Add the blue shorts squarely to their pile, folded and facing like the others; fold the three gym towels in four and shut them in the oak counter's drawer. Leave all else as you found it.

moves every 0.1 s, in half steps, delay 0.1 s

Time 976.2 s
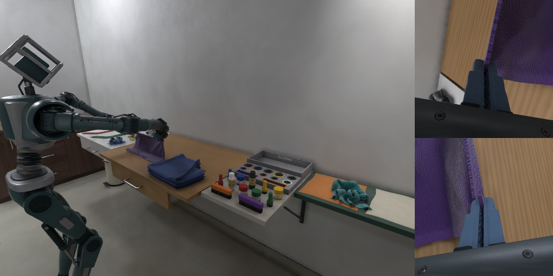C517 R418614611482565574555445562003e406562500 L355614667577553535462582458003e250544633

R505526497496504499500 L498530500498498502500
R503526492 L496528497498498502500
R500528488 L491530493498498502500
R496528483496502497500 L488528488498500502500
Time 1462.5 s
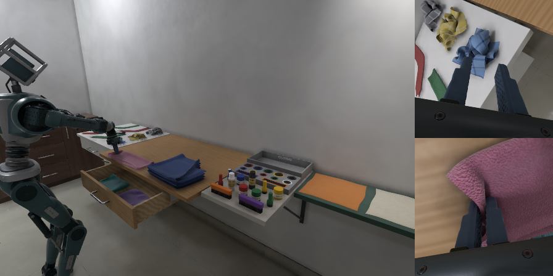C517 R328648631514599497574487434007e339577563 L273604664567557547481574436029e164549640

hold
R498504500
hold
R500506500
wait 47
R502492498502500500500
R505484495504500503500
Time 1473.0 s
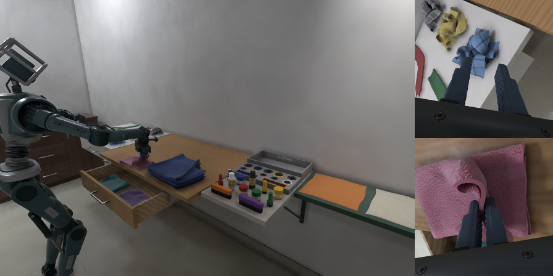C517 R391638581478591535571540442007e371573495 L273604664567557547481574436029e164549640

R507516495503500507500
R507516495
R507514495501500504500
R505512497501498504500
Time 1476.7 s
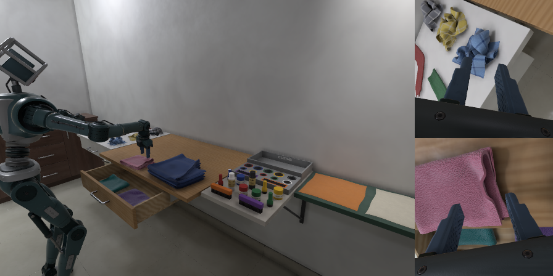C517 R398629573489596524574524437052e373568493 L273604664567557547481574436029e164549640

R498512502500500502500
R495522503
R493528503497500504500
R495528503497498504503
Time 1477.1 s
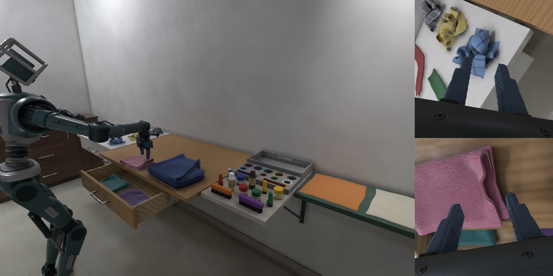C517 R398632574488596524574524437052e372569494 L273604664567557547481574436029e164549640

R495528503
R495528503
R495528503500500502500
R493528503e501504510
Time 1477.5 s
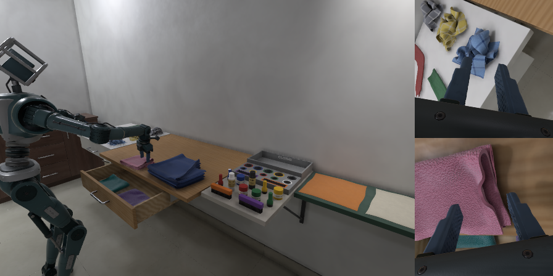C517 R397637574487597522574525437055e372571496 L273604664567557547481574436029e164549640

R493526503500500502500
R495524503500500502500
R498516502
hold
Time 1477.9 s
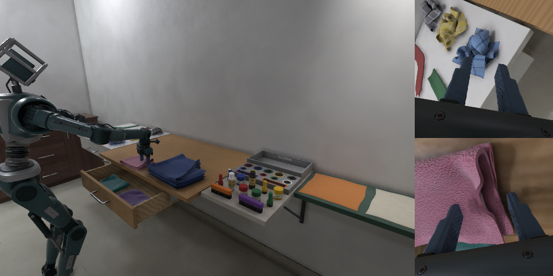C517 R396643575485596522574526437055e372573498 L273604664567557547481574436029e164550640

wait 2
R500500500
hold
R500504500
R500506500
R500506500
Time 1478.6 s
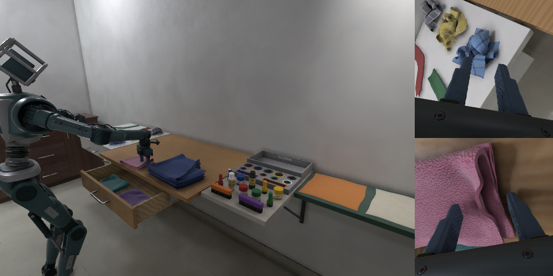C517 R396644575485596522574526437055e372573498 L273604664567557547481574436029e164550640

R500506500
R500506500
R500506500
R500504500
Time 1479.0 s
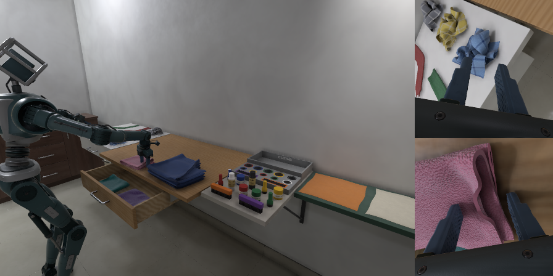C517 R396646575485596522574526437055e371574499 L273604664567557547481574436029e164550640

R500504500
R500506500
R500506500
R500506500
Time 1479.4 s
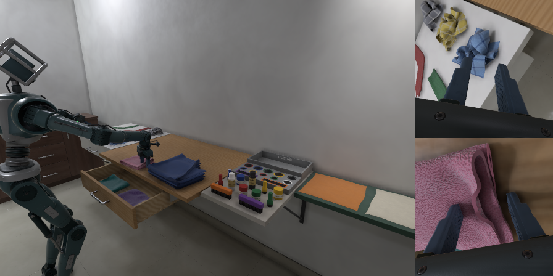C517 R396647575485596522574526437055e371574499 L273604664567557547481574436029e164549640

R500500500
hold
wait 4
R500502500500500500496
R500504500
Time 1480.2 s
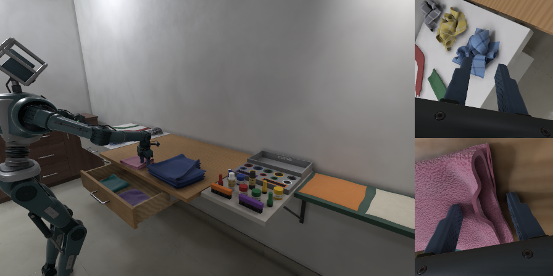C517 R396647575485596522574526437055e371574499 L273604664567557547481574436029e164550640

R500506500500500500492
hold
R500506500500500500495
hold
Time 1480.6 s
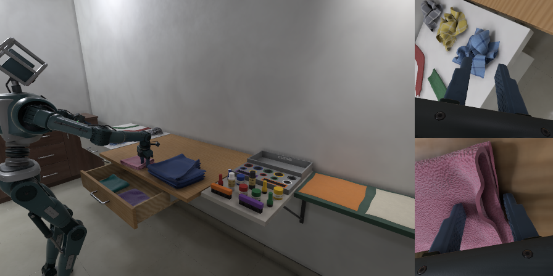C517 R396647575485596522574526437043e371574499 L273604664567557547481574436029e164549640

R502506500
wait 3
R500508500500500500495
hold
R500506500
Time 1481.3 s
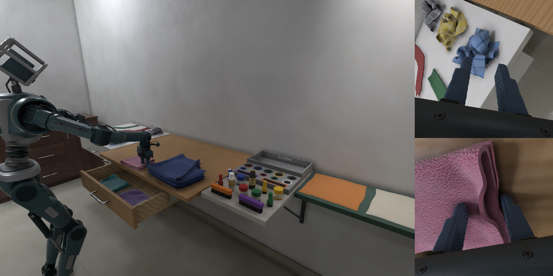C517 R396647575485596522573526437038e371574499 L273604664567557547481574436029e164550640

hold
R500506500500500500495
hold
hold
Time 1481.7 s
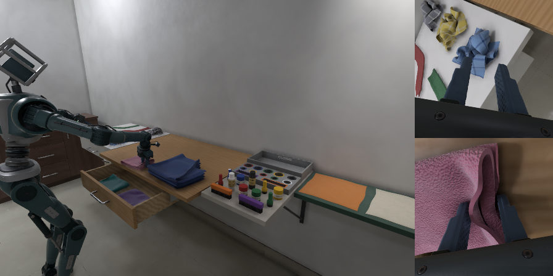C517 R396647576484596522573526437033e371575499 L273604664567557547481574436029e164550640

R500508498
hold
hold
R502508498498500500495
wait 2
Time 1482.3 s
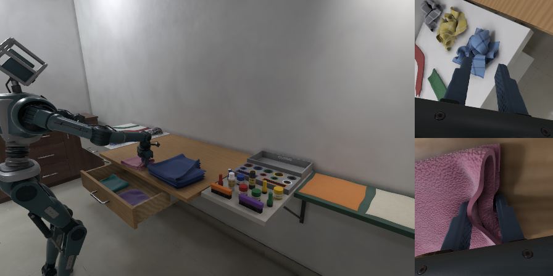C517 R396647576484596522573527437029e371575499 L273604664567557547481574436029e164549640

hold
R500508498498500498494
hold
hold
hold
